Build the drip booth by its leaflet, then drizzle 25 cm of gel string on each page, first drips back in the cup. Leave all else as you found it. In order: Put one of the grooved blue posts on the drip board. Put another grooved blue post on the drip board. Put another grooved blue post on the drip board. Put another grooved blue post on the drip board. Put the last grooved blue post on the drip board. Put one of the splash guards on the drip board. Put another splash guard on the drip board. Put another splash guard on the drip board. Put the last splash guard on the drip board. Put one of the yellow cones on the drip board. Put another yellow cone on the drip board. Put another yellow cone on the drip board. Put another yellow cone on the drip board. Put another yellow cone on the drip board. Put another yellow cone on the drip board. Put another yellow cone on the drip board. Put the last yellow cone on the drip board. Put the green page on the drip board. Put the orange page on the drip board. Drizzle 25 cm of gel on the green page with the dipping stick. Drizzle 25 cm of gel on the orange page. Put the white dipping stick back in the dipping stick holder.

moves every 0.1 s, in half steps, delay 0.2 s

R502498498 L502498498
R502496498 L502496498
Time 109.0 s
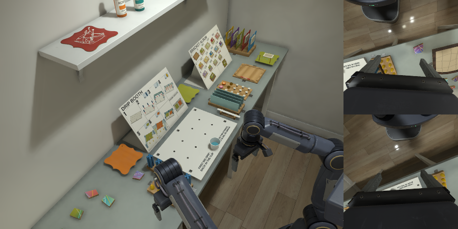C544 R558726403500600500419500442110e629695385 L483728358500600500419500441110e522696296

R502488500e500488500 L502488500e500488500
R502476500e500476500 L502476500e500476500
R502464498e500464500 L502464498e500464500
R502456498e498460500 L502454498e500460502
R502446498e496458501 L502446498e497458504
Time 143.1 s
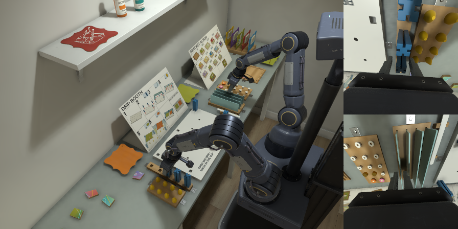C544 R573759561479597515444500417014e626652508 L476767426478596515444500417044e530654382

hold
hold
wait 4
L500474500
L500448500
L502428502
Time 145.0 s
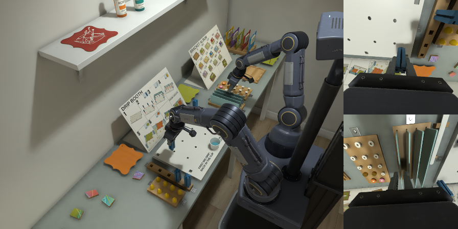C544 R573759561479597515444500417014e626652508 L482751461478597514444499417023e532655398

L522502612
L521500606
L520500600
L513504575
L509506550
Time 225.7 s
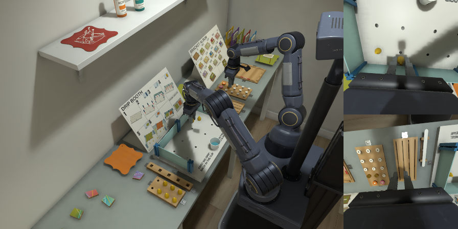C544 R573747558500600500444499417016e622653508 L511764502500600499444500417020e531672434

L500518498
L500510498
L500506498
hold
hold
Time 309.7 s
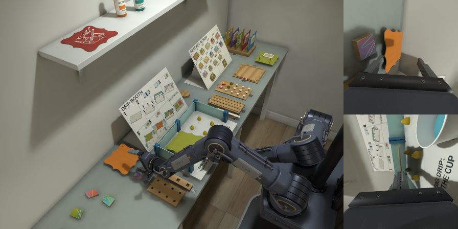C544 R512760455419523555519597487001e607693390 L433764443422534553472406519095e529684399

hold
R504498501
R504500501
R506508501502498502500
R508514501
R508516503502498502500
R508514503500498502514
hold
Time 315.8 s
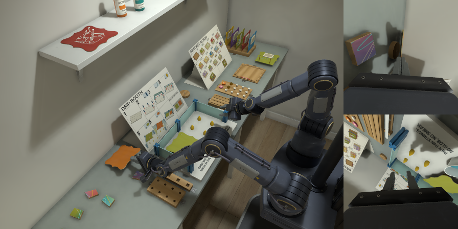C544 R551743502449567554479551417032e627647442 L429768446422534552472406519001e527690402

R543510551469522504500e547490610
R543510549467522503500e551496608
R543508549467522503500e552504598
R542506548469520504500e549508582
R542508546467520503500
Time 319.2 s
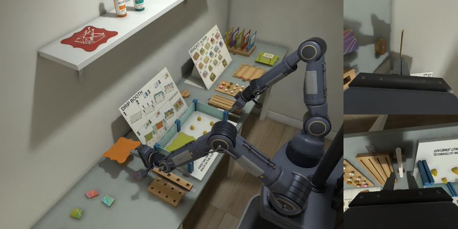C544 R571765526459587527444500417032e638652489 L435748443419525553479403514001e534676397

L595474447
L604494454
L608498467
L612500492
L610500522
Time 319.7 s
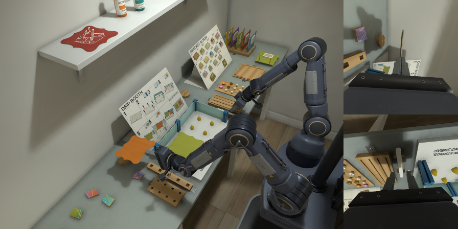C544 R571765526459587527444500417032e638652490 L459740432419522554482403513001e546661389

L602502549500500500500
L594502566
L588502577
L588500579
L590502580
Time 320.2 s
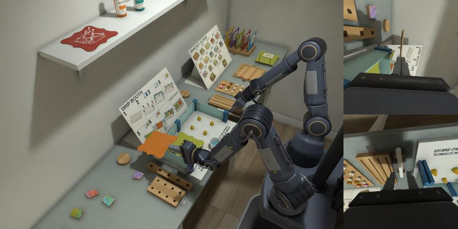C544 R571765526460587527444500417032e638652490 L484740444419522554481403513001e558656395

L586502577
L586500579
L584500577
L584500577
L584500577
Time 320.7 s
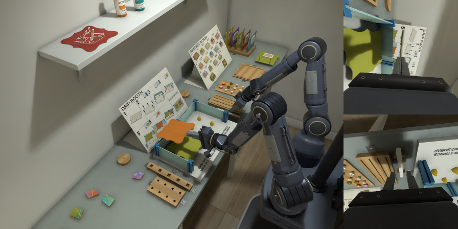C544 R571765526459587527444500417032e638652489 L506741465419522554482403513001e573656409

L584500577
L586500577
L582504574
L577510570
L561522555e533530537
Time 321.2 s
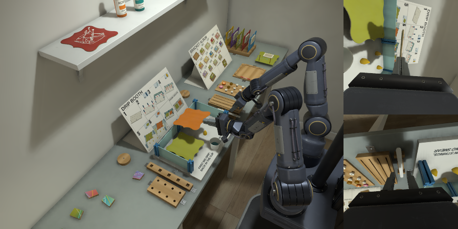C544 R571765526459587527444500417032e638652490 L528742485419522554482403513001e591659420

L543534537
L525546520
L515550510
L506548503
L502542500
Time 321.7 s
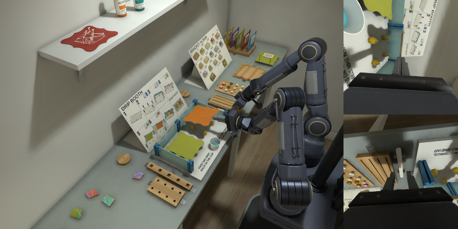C544 R571765526459587527444500417032e638652490 L539751495419522554482403513001e597668430

L500530498
L501518496
L501510496
L501506496
L500502498
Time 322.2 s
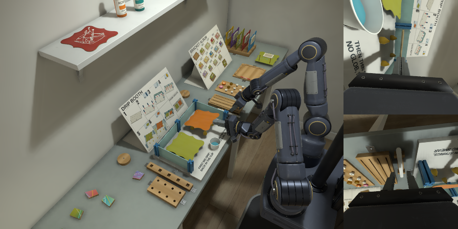C544 R571765526459587527444500417032e638652490 L539759495419522554482403513001e597673435

L500500498
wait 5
L499498496
hold
hold
hold
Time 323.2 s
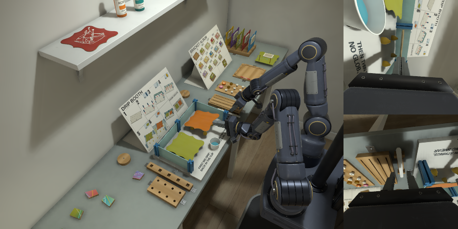C544 R571765526459587527444500417032e638652490 L539760495419522554482403513001e597674435

L502504498
L504512499
L507516497502498500500
L507514497502498502514
L504508499
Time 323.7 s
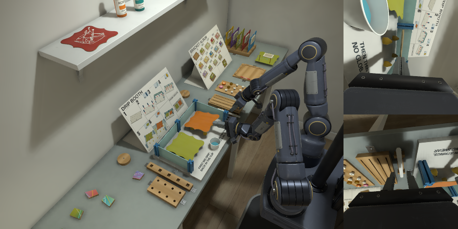C544 R571765526459587527444500417032e638652490 L539762495419522554482402512001e597676437

L502502498
hold
hold
hold
L500498498500500500517
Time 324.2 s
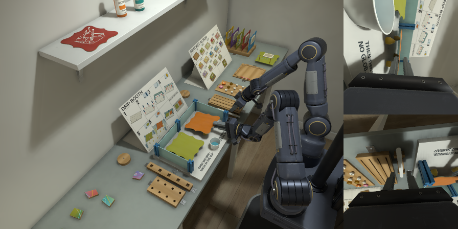C544 R571765526459587527444500417032e638652490 L540763495418521554482402512015e598677438

hold
hold
hold
L500498498500500500518
hold
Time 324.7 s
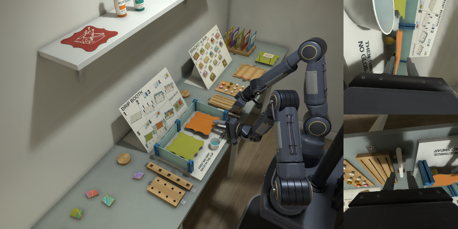C544 R571765526459587527444500417032e638652490 L540763495418521554482402512032e598677438

hold
hold
L501500496500500500520
hold
hold
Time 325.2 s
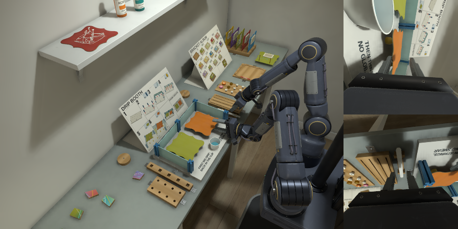C544 R571765526459587527444500417032e638652490 L540763495418522554482402512064e598677438

L500498498
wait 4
R500514498 L518498486
R500532498 L534496477
R498544498 L536484475
R498548498 L529466478
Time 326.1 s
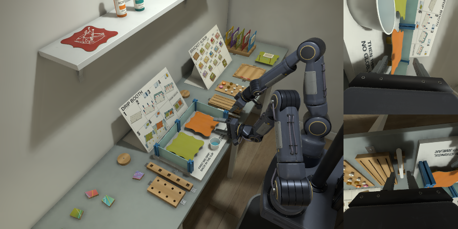C544 R571769527459587527444500417032e634653490 L543763493418522554482402512070e600676437

R498542498500500498500 L518434484
R500530498500500498468 L505412493500500498525
L485408494501500494500
R500504498 L466426487502502488500
L446454482501504478500
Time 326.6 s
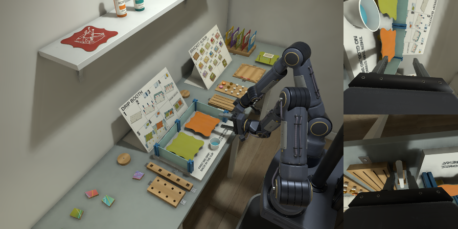C544 R571778527460588527444500417032e622656488 L546747490419523554480403512070e600663424

L433482476501506468500
L423498473501506464500
L419500470501506462500
L421500470501506462500
L421500470502506460500
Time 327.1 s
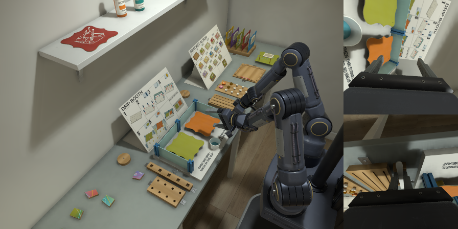C544 R571778527460588527444500417013e621657488 L529741484431544557455411513095e582652406

L424500467501508462500
L429500461501508462500
L439500449501506462500
L452500439501506462500
L467498420501508462500
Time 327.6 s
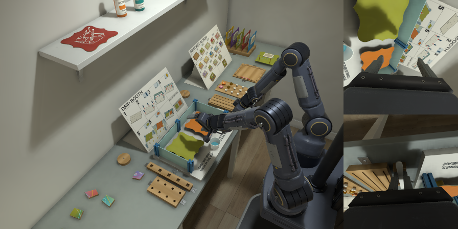C544 R571778527460588527444500417013e621656488 L510742475453564561429432516095e566650390

L479498406501508462500
L493500396501506464500e491496434
L502502391501506464500e500496443
L506502390501506466500
L507502384501506464500
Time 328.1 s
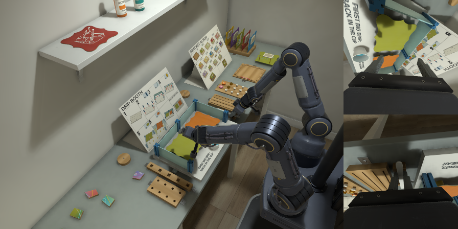C544 R571778526460588527444500417013e621656488 L504742451480574564411458520095e561650372

L506500386501508464500
L506500390501508466500
L505500394501506468500
L506500402498506469500
L505500422500504474500
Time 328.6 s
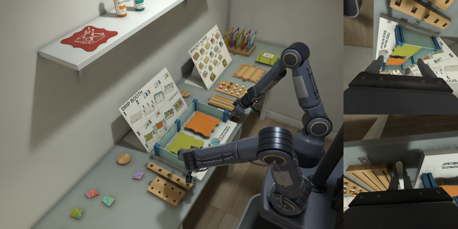C544 R571778527460588527444500417013e621656488 L505742422506576565404487525095e560651362

L504500446501504482500
L504500472
hold
L502498498498500500500
L502498500
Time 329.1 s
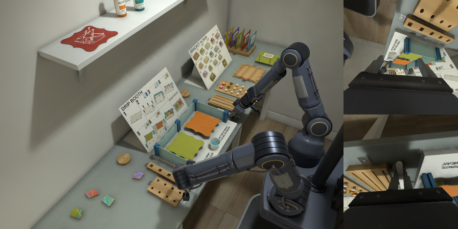C544 R571778526460588527444500417013e621656488 L506742409518574565404500528095e557652361

hold
L502500500
hold
L502500500
L502500502
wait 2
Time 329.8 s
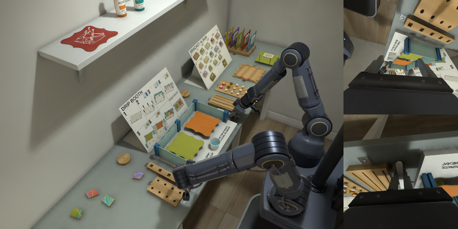C544 R571778526460588527444500417013e621656488 L506742410518574564404500528095e557652361

hold
R502474498
R502446498
R502416500
R502398500
R501386496
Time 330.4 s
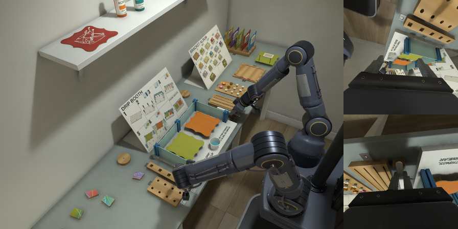C544 R571771526460588527444501417013e635653491 L505742410519574564404500528095e557652361

R498392484498500500500
R490416458493500491500
R482442431487500480500
R475468407482498473500
R473486393480500471500e452500499
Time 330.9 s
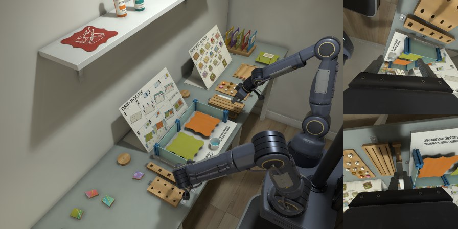C544 R569745521464590525444500417013e653649487 L506742410518574564404500528095e557652361

R472492387480500471500e438502497
R472490385480500471500
R472488383478500469500
R473488381478500469500e418520508
R472488383480500469500e415530514
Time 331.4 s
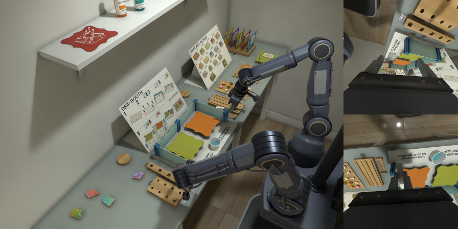C544 R562741493489599508444500417013e638650486 L505742410518574564404500528095e557652361

R474488387480500471500e412540520
R475488393480500471500e412548524
R477490404482500473500e414554524
R486502431486500482500e432550521
R493516465493500493500e461536519
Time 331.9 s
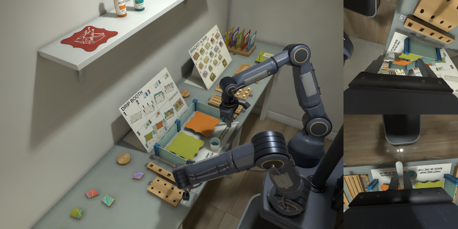C544 R554738464516598490444501417013e615661491 L505742410518574564404500528095e557652361

R500518486e479526517
R503514496e488516514
R502510500500500500500
R502508500
hold
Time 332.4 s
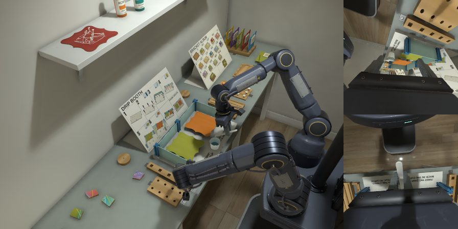C544 R552741456522596485444500417013e609667495 L505742410518574564404500528095e557652361

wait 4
R504500501
hold
hold
hold
R497518504498500498500
R495540507497500495500
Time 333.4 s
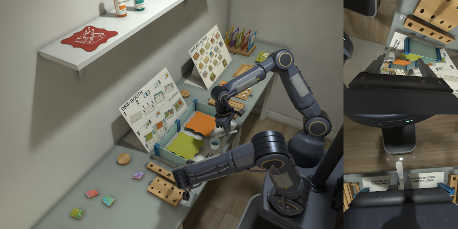C544 R552743456522596486444500417013e609667495 L505742410518574564404500528095e557652361

R490556511497500495500
R490558511497500495500
R493552507497500495500
R495542505
R497522504498500500500
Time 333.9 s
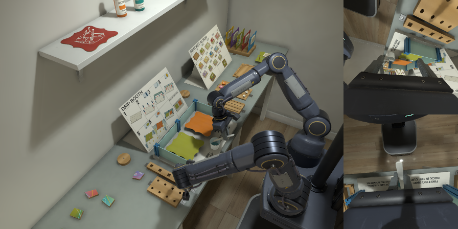C544 R550754458526595483444500417013e603675498 L505742410518574564404500528095e557652361

R502504502
R506478499502500502500
R511458494503500505500
R513442492503500505500
R513436492503500505500
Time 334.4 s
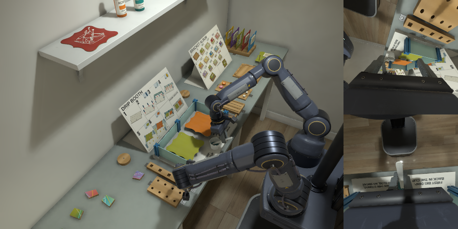C544 R550756459526595483444500417013e604674498 L505742410519574564404500528095e557652361

R513444494503500505500e526468486
R511458494503498505500
R509474495
R504490499
hold
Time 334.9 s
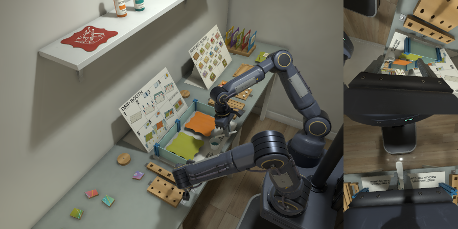C544 R552743457522596486445500416013e609667495 L506742410518574564404500528095e557652361

hold
hold
hold
hold
hold
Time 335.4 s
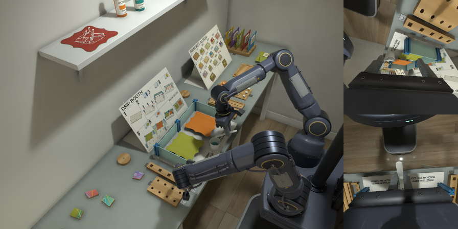C544 R552742457522596486445500416013e609667495 L505742410518574564404500528095e557652361

hold
hold
hold
hold
hold
